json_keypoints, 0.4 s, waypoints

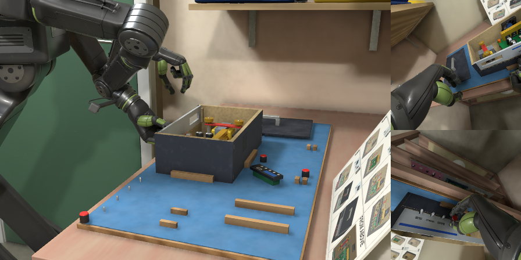R 399 -163 60, 83 -56 -4, 9 20 -98, 9, tips 14 34 125, 24 57 126, 6 59 125, -10 43 58, -21 41 52. L 421 41 136, 17 -3 -98, -97 17 -18, 18, tips 15 -31 124, 24 -63 126, 6 -63 125, -10 -40 66, -22 -39 59. Base. Camera 384 -1222 390, 7 95 -29, 100 -7 -1
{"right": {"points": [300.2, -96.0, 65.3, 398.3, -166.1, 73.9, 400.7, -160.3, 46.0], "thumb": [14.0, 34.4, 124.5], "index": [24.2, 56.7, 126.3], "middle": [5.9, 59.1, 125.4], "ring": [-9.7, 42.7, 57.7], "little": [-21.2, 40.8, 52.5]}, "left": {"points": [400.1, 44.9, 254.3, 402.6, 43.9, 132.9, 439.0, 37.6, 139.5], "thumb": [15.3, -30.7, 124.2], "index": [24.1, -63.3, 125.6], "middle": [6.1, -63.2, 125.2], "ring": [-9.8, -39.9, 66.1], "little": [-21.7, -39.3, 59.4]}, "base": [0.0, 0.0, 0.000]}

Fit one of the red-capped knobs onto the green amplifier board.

{"right": {"points": [301.3, -96.7, 64.8, 398.5, -168.4, 82.0, 402.6, -159.4, 38.6], "thumb": [13.8, 26.2, 124.8], "index": [25.6, 69.7, 126.6], "middle": [5.8, 67.7, 125.5], "ring": [-9.7, 41.7, 58.7], "little": [-21.1, 40.9, 53.1]}, "left": {"points": [400.3, 45.1, 254.3, 402.7, 44.1, 132.8, 439.2, 37.7, 139.4], "thumb": [15.3, -30.4, 124.2], "index": [24.1, -63.2, 125.6], "ring": [-9.9, -39.9, 66.2], "little": [-21.2, -39.1, 59.5]}}
